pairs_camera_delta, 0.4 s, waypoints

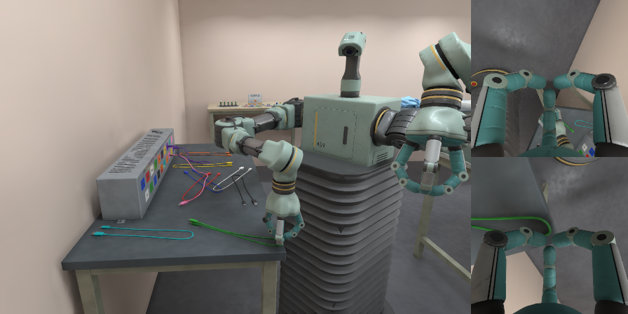R 128 230 814, 1 95 30, 69 21 -69, 10, tips 0 -14 131, 11 6 131, -11 6 131. L 327 64 508, -19 98 -2, -51 -12 -85, 12, tips 0 14 132, 12 -7 132, -12 -7 133. Base. Camera 487, -2 -95 -30

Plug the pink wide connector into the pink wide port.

R: position x=-1 y=-51 z=-16 rotation rx=+0.1 ry=+0.0 rz=+0.0 grip=+3 thumb thumb_x=+0 thumb_y=-1 thumb_z=+2 index index_x=+1 index_y=+1 index_z=+2 middle middle_x=-2 middle_y=+1 middle_z=+2 | L: grip=+1 thumb thumb_x=+0 thumb_y=+0 thumb_z=+0 index index_x=+0 index_y=+0 index_z=+0 middle middle_x=+0 middle_y=+0 middle_z=+1 | base forward=+0 left=+0 turn_left=+0.0
